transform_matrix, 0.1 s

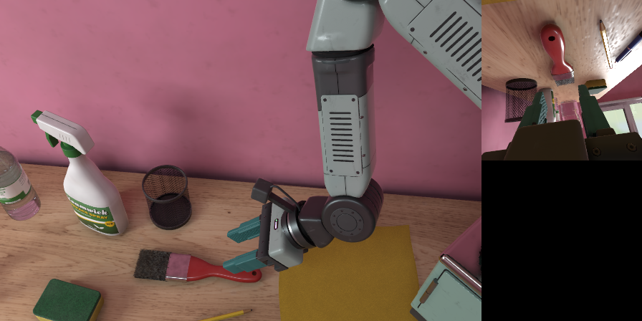R 247 -361 888, 51 -52 -69, 71 71 0, 46. Camera 476 -59 1583, -39 -50 -77, -78 63 0
matrix: -0.488 0.706 0.513 0.247 0.482 0.708 -0.516 -0.361 -0.728 -0.004 -0.686 0.888; gripper: 0.046

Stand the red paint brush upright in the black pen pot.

matrix: -0.488 0.706 0.513 0.254 0.482 0.709 -0.516 -0.368 -0.728 -0.005 -0.686 0.876
